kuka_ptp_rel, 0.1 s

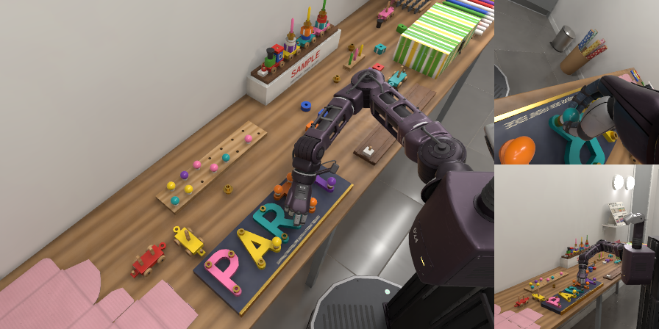R joints 70 74 -86 128 95 -47 -35, 363 -161 80, 6 1 -100, 17 99 2, 18, tips 13 23 104, 20 54 105, 6 54 105, -8 35 47, -18 35 43. Torso joints 646. Base. Camera 486 366 994, 2 -61 -79, -100 -3 -1

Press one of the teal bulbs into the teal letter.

GRIP(3.4)
